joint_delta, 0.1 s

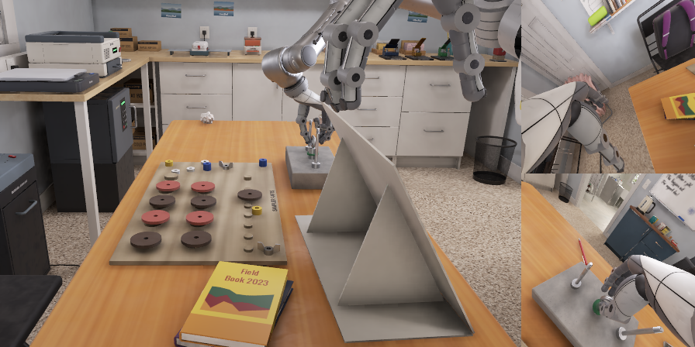R joints 62 96 -88 116 108 -91 -152, 358 -545 99, 0 0 -100, -100 0 0, 19, tips 16 33 133, 25 68 134, 7 68 134, -11 43 70. L joints 62 65 -31 120 65 -98 57, 638 284 388, 0 0 -100, -100 0 0, 104, tips 9 10 133, 25 -112 135, 6 -113 135, -11 -113 131. Torso joints 652. Base. Camera 864 626 453, -27 -90 -34, -96 28 2

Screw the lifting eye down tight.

R503495502499498495497501t500499502i500498501m500497501r500500502 B500500500
